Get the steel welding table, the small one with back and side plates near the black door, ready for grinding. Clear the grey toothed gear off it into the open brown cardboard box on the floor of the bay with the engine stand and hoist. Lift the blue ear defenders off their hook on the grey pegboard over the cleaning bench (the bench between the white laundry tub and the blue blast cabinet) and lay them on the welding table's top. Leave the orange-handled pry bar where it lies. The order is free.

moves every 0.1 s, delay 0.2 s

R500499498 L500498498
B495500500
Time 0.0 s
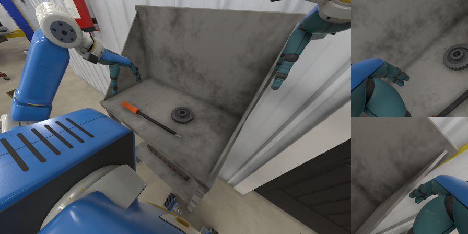C546 R560537322500600500559500581096t515488623i521606624m504606625e604508244 L448564356500600500441500419096t515512623i521394624m504394625e384573306 E536546

B483500500
L499498497 B467500500
B454500500
B447500500
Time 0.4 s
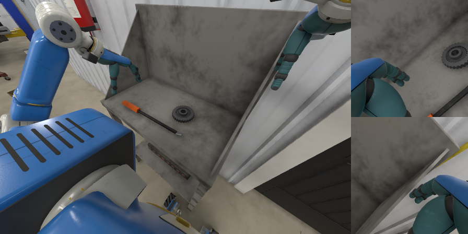C546 R559538322499600499559501581096t515488623i521606624m504606625e603508243 L448564355500600499441499419096t515512623i521394624m504394625e383573306 E536546

B447500500
B452500500
R504501503 B464500500
B481500500
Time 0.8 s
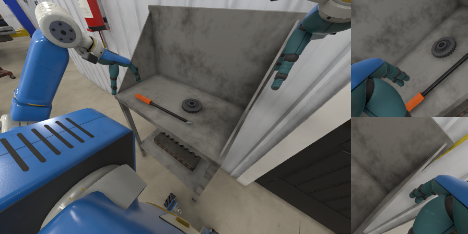C545 R560536322500600500559500581096t515488623i521606624m504606625e606508247 L448563356500600500441500419096t515512623i521394624m504394625e386573309 E536546

B494503500
B498512500
B497524500
B494535500
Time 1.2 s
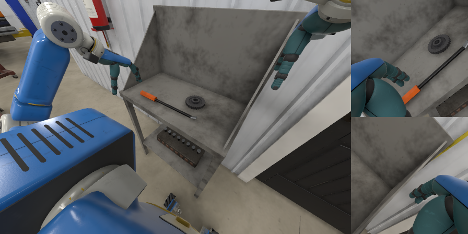C545 R560537322500600500559500581096t515488623i521606624m504606625e604508245 L448563356500600500441500419096t515512623i521394624m504394625e384573307 E536546

B492545500
B490553501
B489559501
B488563500
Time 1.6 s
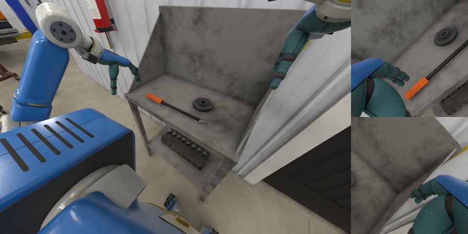C545 R559537322499600500559500581096t515488623i521606624m504606625e604508245 L447563356500600500441500419096t515512623i521394624m504394625e384574306 E536546

B488565500
B488563501
B488561501
B489556501
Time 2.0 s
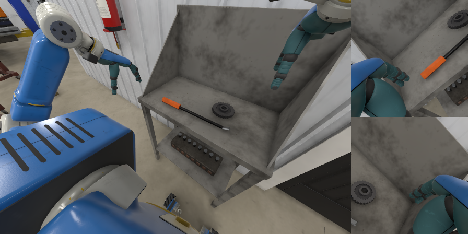C546 R559537322500600500559500581096t515488623i521606624m504606625e606508243 L448564356500600500441500419096t515512623i521394624m504394625e387573305 E536546

B491549501
B493540500
B494529500
B496517500
